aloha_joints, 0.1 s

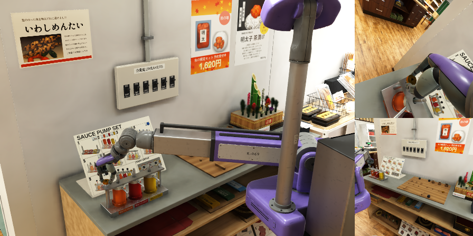R joints -62 92 199 -8 -56 14, 434 693 157, 0 0 -100, 64 77 0, 6, tips 16 27 122, 15 64 122, 7 33 70, -8 29 64, -17 31 56. Torso joints 630. Base. Camera -859 899 925, 86 -35 -36, -38 -92 0
[-1.074, 1.614, 0.199, -0.147, -0.982, 0.239, 0.07, 0.016, 0.027, 0.122, 0.015, 0.064, 0.122, 0.007, 0.033, 0.070, -0.008, 0.029, 0.064, -0.017, 0.031, 0.056, 0.630, 0.000, 0.000, 0.000]

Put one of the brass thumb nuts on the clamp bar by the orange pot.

[-1.074, 1.607, 0.199, -0.148, -0.974, 0.241, 0.00, 0.017, 0.048, 0.114, 0.018, 0.046, 0.118, 0.007, 0.033, 0.070, -0.008, 0.029, 0.064, -0.016, 0.031, 0.057, 0.630, 0.000, 0.000, 0.000]
